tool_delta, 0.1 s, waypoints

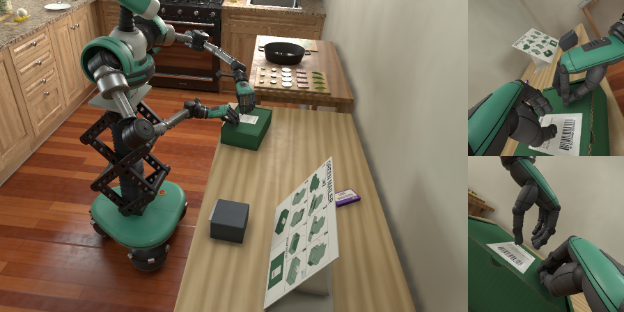R 50 846 1484, 71 70 1, 70 -71 0, 0, tips 14 45 121, 23 53 127, 4 52 125, -13 51 122, -27 53 109. L 82 816 1539, 9 94 -33, -23 34 91, 21, tips 15 -28 125, 21 -64 126, 4 -65 125, -13 -65 122, -27 -67 109. Base. Camera 935, 3 57 82, 100 -5 0

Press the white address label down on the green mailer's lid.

R488511477499499500501t499492501i501504501m500504501r500504500l500504500 L504499487500499497512t500504500i500495500m500495500r500495500l500495500 B500500500
